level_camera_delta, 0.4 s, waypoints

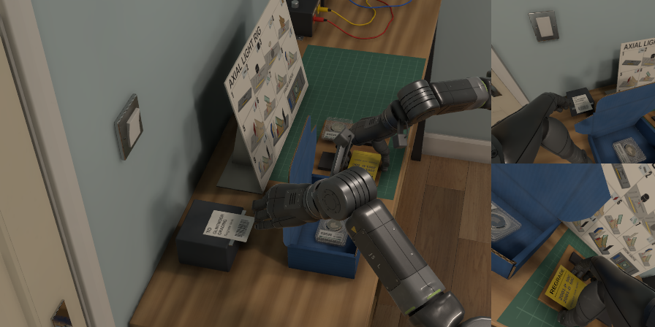R 205 1236 1380, 2 100 6, -95 0 31, 73, tips 15 3 124, 21 90 126, 4 91 125, -12 91 121, -27 91 109. L 34 1043 1046, 11 87 48, 98 0 -22, 96, tips 15 12 123, 21 -106 124, 4 -106 125, -13 -107 122, -28 -104 102. Base. Camera 1257, -3 66 75, 100 5 0

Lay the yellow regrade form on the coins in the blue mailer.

R500499498500500500501t500500500i500500500m500500500r500500500l500502499 L500500500 B500500500
